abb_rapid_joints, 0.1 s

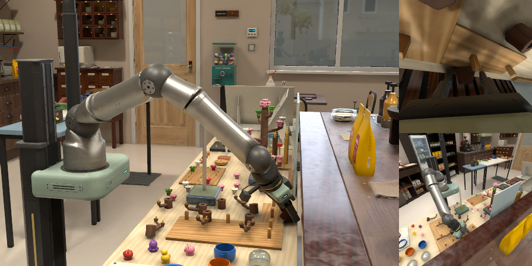R joints 29 61 21 74 24 33 -71, 740 -91 24, 42 39 -82, -54 83 13, 60. Torso joints 491. Camera 740 -1422 526, -20 96 -19, 98 20 0
MoveAbsJ [28.7,60.8,20.9,74.4,24.5,32.6,-70.5], vmax, fine, tool0;
g_MoveTo 60.3;
Set_torso [491.3];

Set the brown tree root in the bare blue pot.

MoveAbsJ [28.6,60.7,20.9,74.6,24.6,32.3,-70.4], vmax, fine, tool0;
